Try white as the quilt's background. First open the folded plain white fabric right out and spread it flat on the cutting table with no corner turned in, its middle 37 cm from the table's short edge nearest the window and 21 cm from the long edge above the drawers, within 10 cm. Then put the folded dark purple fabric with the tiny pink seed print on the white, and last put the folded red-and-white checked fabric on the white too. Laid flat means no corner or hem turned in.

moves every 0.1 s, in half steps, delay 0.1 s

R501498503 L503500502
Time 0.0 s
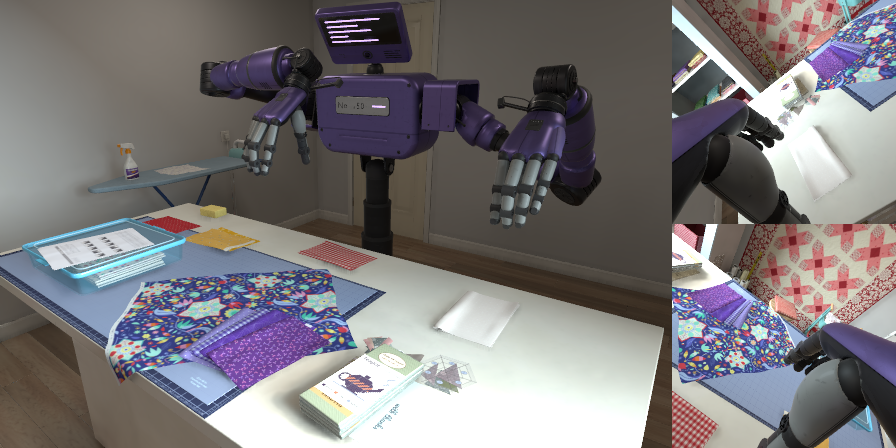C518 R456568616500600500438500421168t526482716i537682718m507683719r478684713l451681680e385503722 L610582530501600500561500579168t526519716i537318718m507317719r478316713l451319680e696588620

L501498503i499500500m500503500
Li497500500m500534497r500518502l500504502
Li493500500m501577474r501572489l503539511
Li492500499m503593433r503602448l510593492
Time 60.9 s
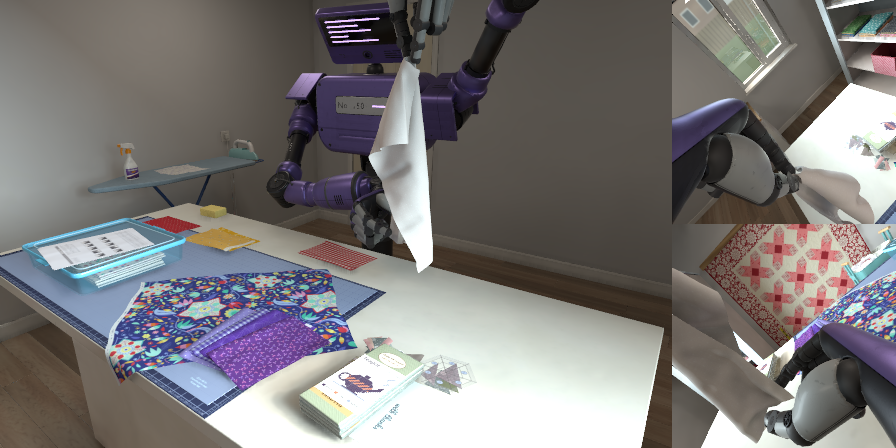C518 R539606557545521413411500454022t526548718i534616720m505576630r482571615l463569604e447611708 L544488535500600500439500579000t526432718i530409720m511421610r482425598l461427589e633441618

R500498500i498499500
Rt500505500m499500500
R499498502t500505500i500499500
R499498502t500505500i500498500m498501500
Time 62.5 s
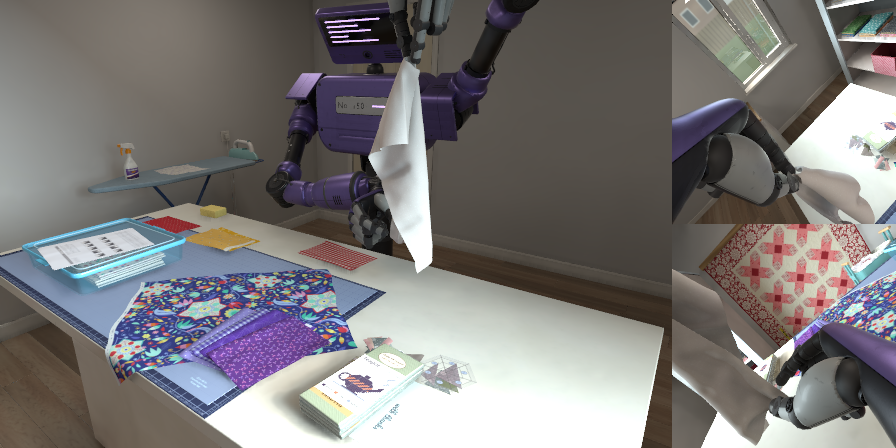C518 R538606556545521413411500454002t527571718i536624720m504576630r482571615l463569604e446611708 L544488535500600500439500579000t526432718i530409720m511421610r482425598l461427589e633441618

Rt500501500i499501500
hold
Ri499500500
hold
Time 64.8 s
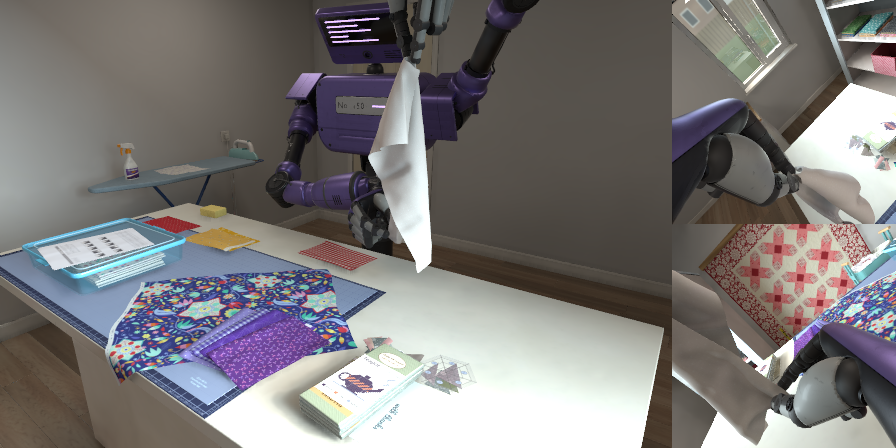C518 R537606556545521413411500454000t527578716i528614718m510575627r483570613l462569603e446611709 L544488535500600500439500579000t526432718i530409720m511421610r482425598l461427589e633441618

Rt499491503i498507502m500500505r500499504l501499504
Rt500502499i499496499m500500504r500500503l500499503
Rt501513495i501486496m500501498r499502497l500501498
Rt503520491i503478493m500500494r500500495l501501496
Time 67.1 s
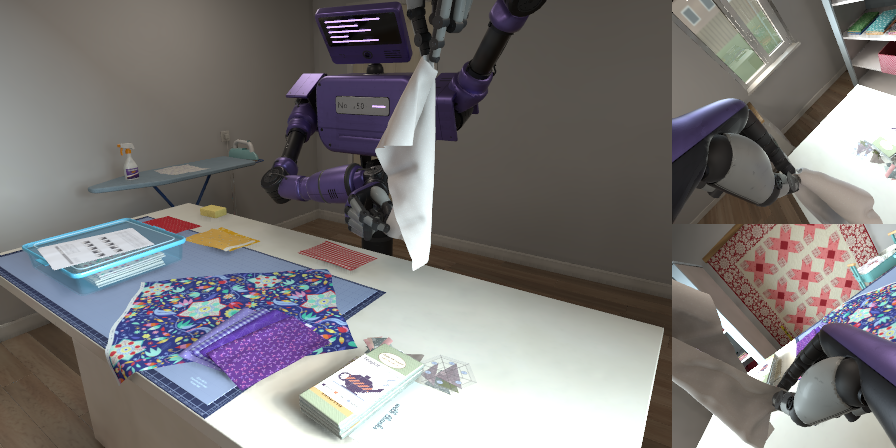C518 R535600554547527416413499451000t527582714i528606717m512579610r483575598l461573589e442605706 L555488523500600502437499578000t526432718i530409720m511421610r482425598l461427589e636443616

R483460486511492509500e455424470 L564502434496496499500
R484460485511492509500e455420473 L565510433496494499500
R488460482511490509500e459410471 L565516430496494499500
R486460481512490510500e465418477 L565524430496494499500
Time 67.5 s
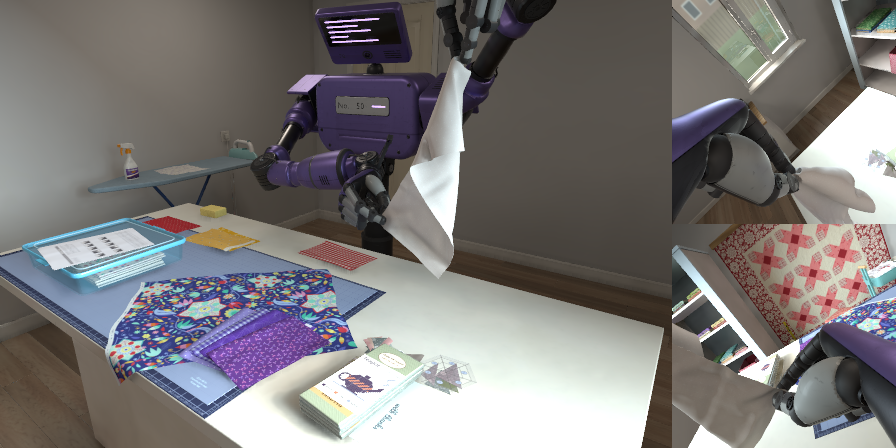C518 R532593550549536421416497446000t527582714i528606717m512579610r483575598l461573589e433590699 L568490508499600502435498576000t526432718i530409720m511421610r482425598l461427589e640448612

R482460484512492510500e472434484 L565526433
R482458484512492510500e470420483 L562530438494496498500
R483456482511490509500e469404482 L562536438494494498500
R483456482512490510500e474408485 L558544437496494499500
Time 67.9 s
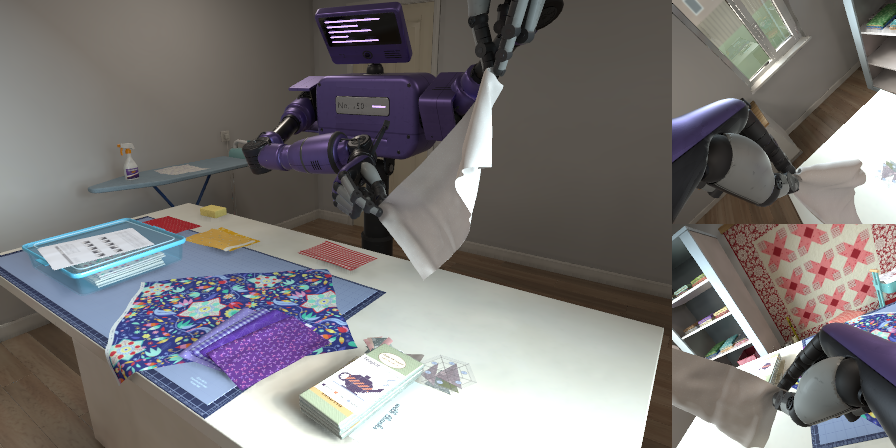C518 R528585546551545427419496441000t527582714i528606717m512579610r483575598l461573589e427573694 L581496493500600502433498574000t526432718i530409720m511421610r482425598l461427589e642453608

R483458482512490510500e479408489 L555548438496494499500
R483454482512492510500e486400488 L553554441
R482450481514492512500e490410493 L552556446494494498500
R483452482514490512500e500430493 L548562448
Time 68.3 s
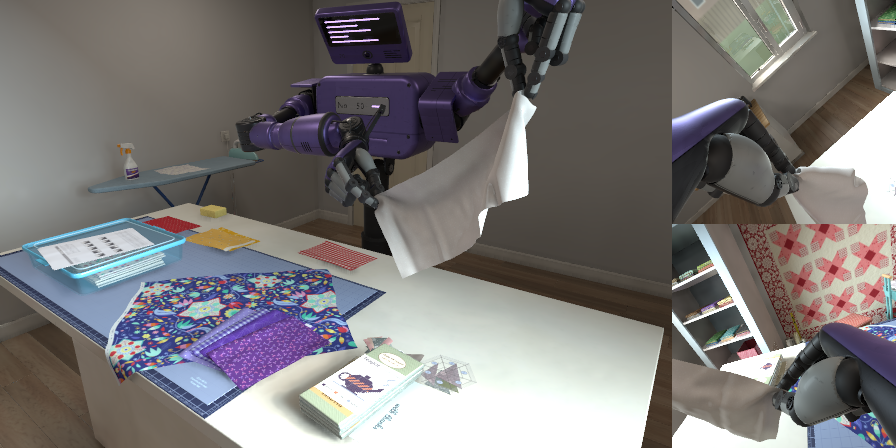C518 R525577542553555435424496435000t527582714i528606717m512579610r483575598l461573589e423551691 L592507479499600502431498572000t526432718i530409720m511421610r482425598l461427589e644460603

R483456479513490513500e502428497 L543568452496494499500
R483466479511492512500e507428497 L535576458
R485476483511492509500e509442497 L530582465496496499500
R487484487509492508500e513464494 L526586471496494499500
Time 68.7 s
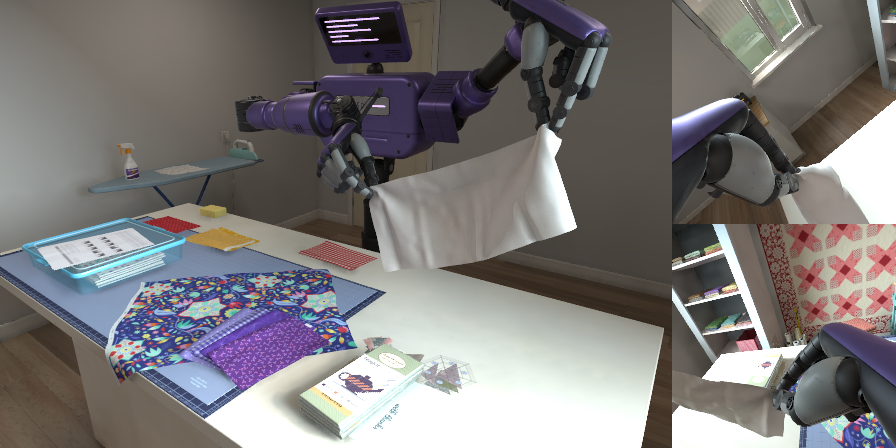C518 R521570538552565445429497429000t527582714i528606717m512579610r483575598l461573589e423534690 L601523469499600502428498569000t526432718i530409720m511421610r482425598l461427589e646467598

R485486486508494510500e516476494 L522588474
R485484483508494510500 L515588477496496499500
R487490484509494508500 L515590481498496499500
R488494485509494508500 L510592485498496499500
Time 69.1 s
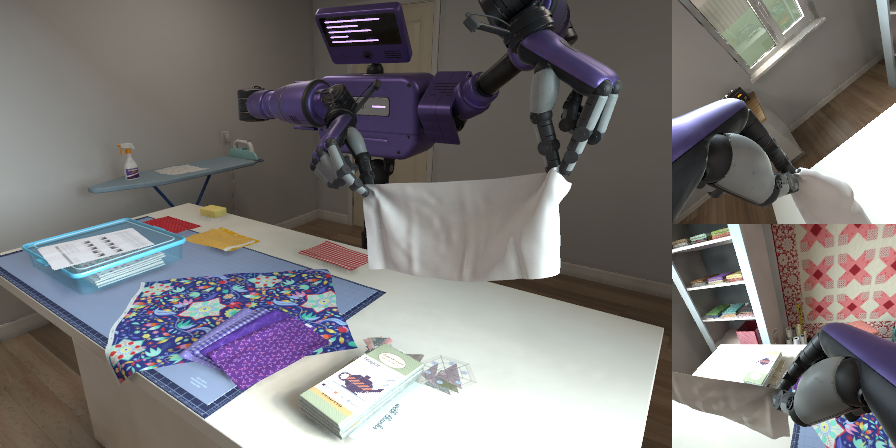C518 R518568534551572453434499425000t527582714i528606717m512579610r483575598l461573589e425525690 L604542463500600501426499567000t526432718i530409720m511421610r482425598l461427589e648475594

R488496485506494509500 L504594486497496501500
R488496485506494509500 L503594488497496501500
R489496488507496507500 L503586492
R494496494 L502552497499498502500
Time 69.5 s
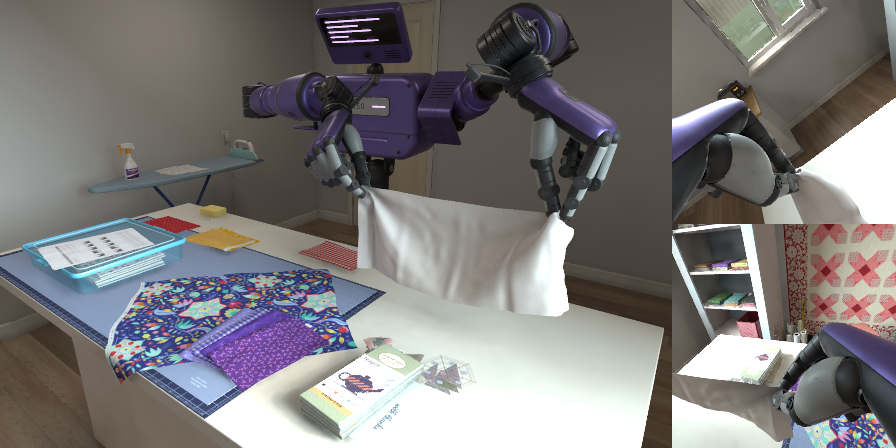C518 R515568531549578462438500421000t527582714i528606717m512579610r483575598l461573589e430522688 L605563459500600500424500565000t526432718i530409720m511421610r482425598l461427589e648482590

R499496502
L503492507
hold
hold
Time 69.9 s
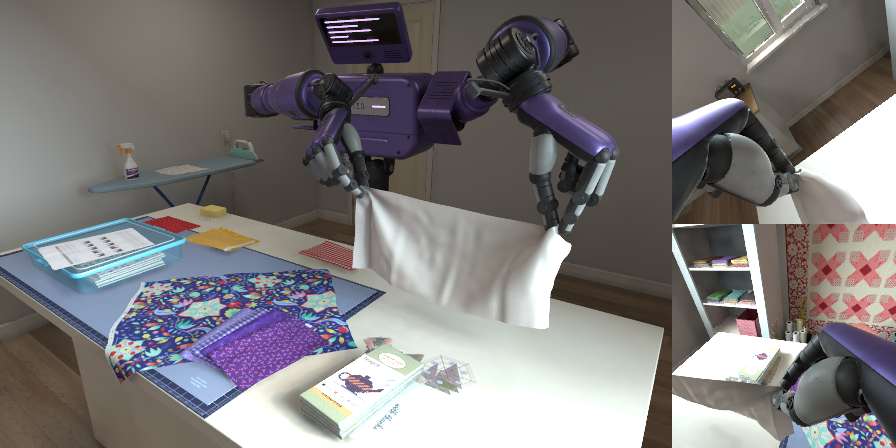C518 R514567530549579462438500421000t527582714i528606717m512579610r483575598l461573589e432521688 L605567459499600500424499564000t526432718i530409720m511421610r482425598l461427589e648484588

hold
R502502501
R502500504
R502498504
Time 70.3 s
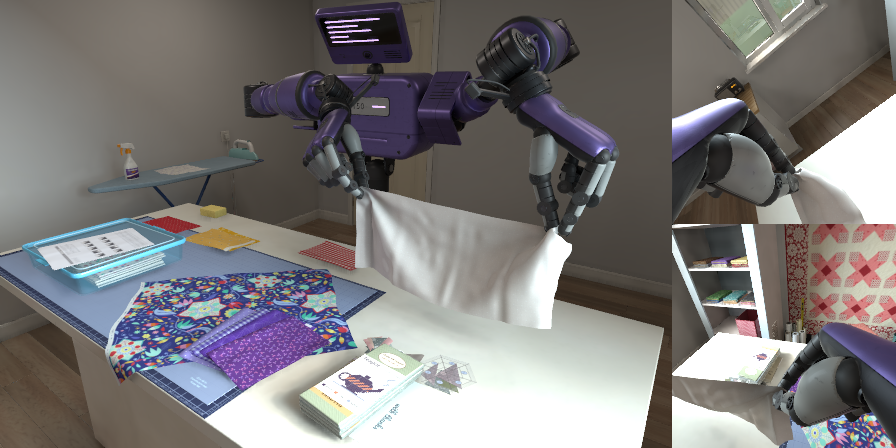C518 R514568530549579462438500421000t527582714i528606717m512579610r483575598l461573589e432521688 L605568458499600500424499564000t526432718i530409720m511421610r482425598l461427589e648484589

hold
hold
hold
hold
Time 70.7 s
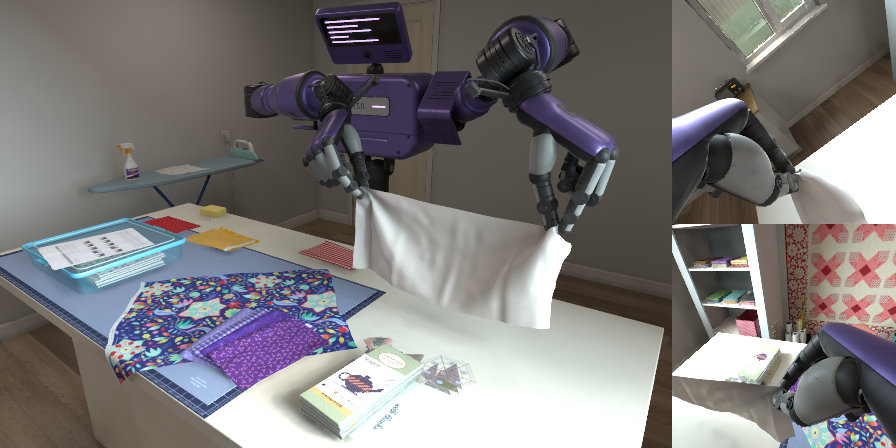C518 R514568530549579462438500421000t527582714i528606717m512579610r483575598l461573589e432521688 L605568458499600500424500564000t526432718i530409720m511421610r482425598l461427589e648484589

hold
hold
hold
hold
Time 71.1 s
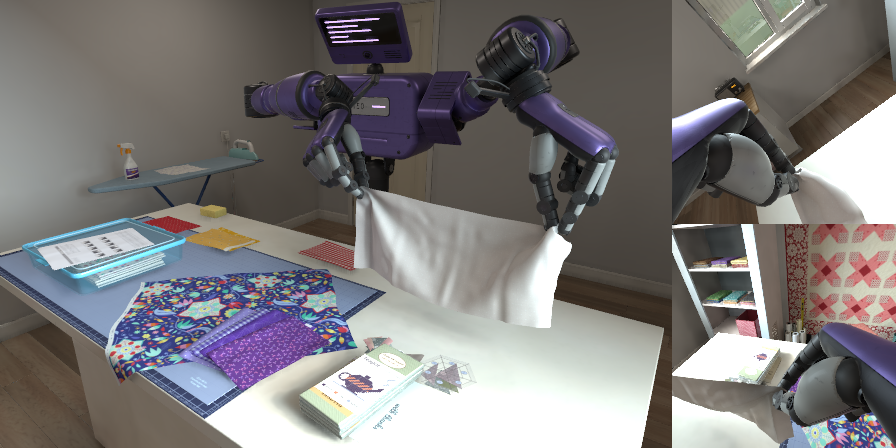C518 R514568530549579462438500421000t527582714i528606717m512579610r483575598l461573589e432521688 L605567458499600500424500564000t526432718i530409720m511421610r482425598l461427589e648484589

hold
hold
hold
hold
R501502498 L501502498497512491500
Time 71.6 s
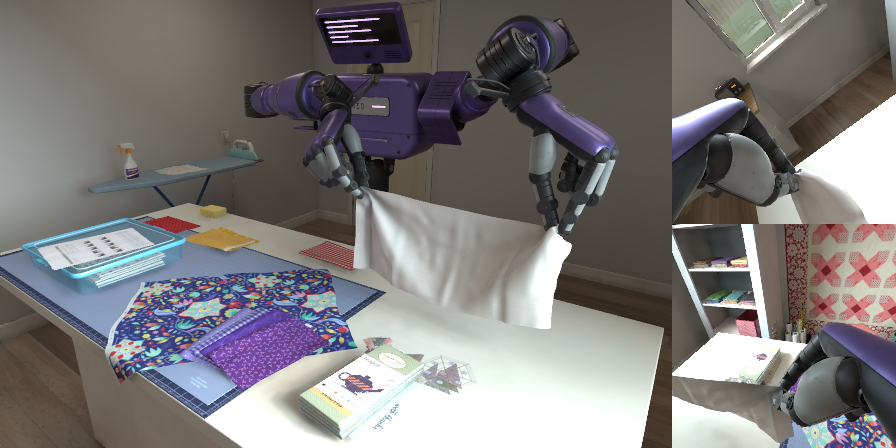C518 R514568530549579462438500421000t527582714i528606717m512579610r483575598l461573589e432521688 L605567458499600500424500564000t526432718i530409720m511421610r482425598l461427589e648484589

R502506494 L499506494491524480500
R503508492e524512489 L498508496491530477500
R501508491e523512491 L498508496490530479500
R503504492e519522493 L501506496490530479500
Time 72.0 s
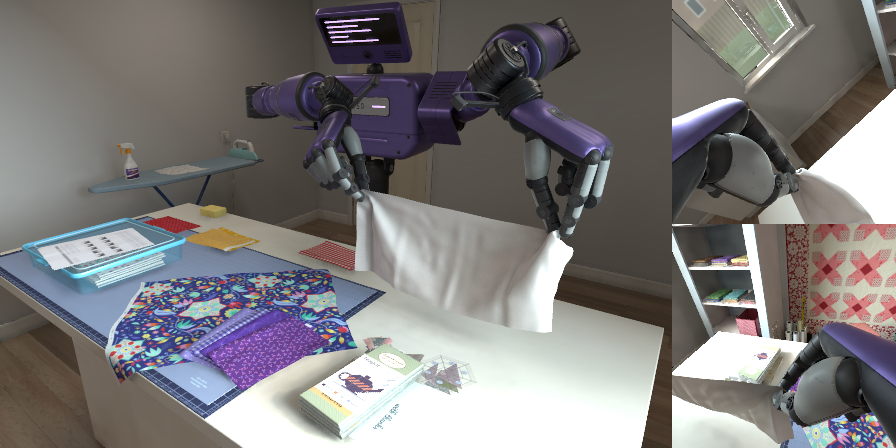C518 R514570528549579463438501421000t527582714i528606717m512579610r483575598l461573589e434522687 L605569457510599495434510575000t526432718i530409720m511421610r482425598l461427589e649483589

R503506495499500502500e523526491 L499508497490530479500e483508489
R501504491e522522493 L497506493490530479500
R500514493e524524492 L501514498491530480500t504466487
R500506488 L500508493490530482500
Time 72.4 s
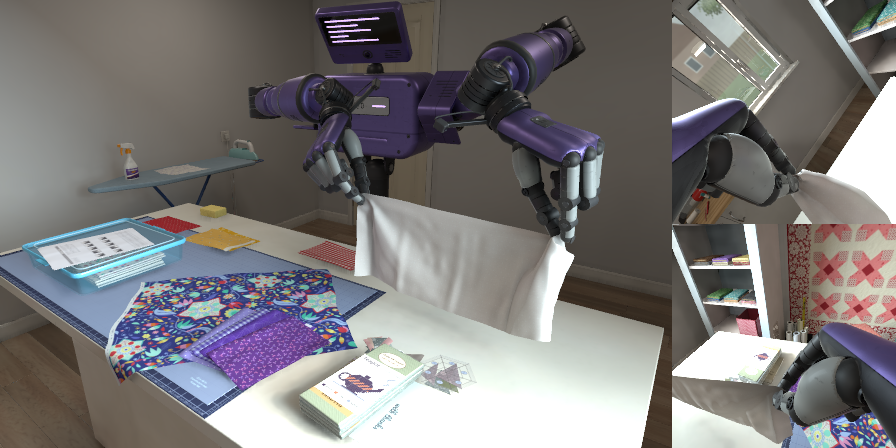C518 R515572526548579463439501421000t527582714i528606717m512579610r483575598l461573589e436523686 L605571454525596485456525586000t525432719i530409720m511421610r482425598l461427589e653483591

R499510494 L506512499493526481500
L506504499493516488500
hold
hold
